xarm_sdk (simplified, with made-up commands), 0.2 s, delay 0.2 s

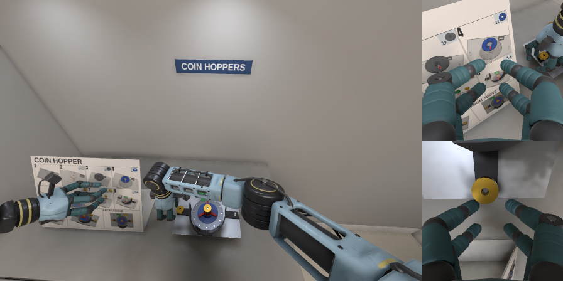R 440 127 70, 0 0 -100, -99 17 0, 32, tips 19 -24 131, 19 24 131, -19 23 131, -19 -24 131. L 443 333 228, 63 -53 -57, -64 -76 0, 18, tips 18 17 130, 19 -17 131, -19 -17 131, -19 17 131. Base. Camera 139 -3 664, 77 -9 -63, -11 -99 0
right.set_servo_cartesian([440.3, 126.7, 69.7, -179.8, -0.1, -99.6])
right.set_gripper_position(240)
right.move_thumb(18.5, -24.2, 130.9)
right.move_index(18.6, 23.6, 131.0)
right.move_middle(-18.6, 23.4, 130.9)
right.move_ring(-18.6, -24.0, 130.9)
left.set_servo_cartesian([442.6, 332.8, 227.9, 179.5, -55.1, -39.7])
left.set_gripper_position(137)
left.move_thumb(18.4, 17.3, 130.4)
left.move_index(18.6, -16.8, 130.9)
left.move_middle(-18.6, -17.1, 130.8)
left.move_ring(-18.6, 16.9, 130.6)
base.move(0.0, 0.0, 0.0)

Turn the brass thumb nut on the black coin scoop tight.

right.set_servo_cartesian([452.8, 89.5, 70.0, -180.0, -0.1, -99.6])
right.set_gripper_position(236)
right.move_thumb(18.2, -22.2, 130.7)
right.move_index(18.6, 24.4, 130.8)
right.move_middle(-18.6, 23.8, 131.0)
right.move_ring(-18.6, -23.4, 130.9)
left.set_servo_cartesian([441.8, 330.5, 229.1, 179.6, -55.1, -39.8])
left.set_gripper_position(140)
left.move_thumb(18.4, 17.2, 130.4)
left.move_index(18.6, -17.4, 130.8)
left.move_middle(-18.6, -17.2, 130.8)
left.move_ring(-18.6, 16.8, 130.6)
base.move(0.2, 0.0, 0.0)
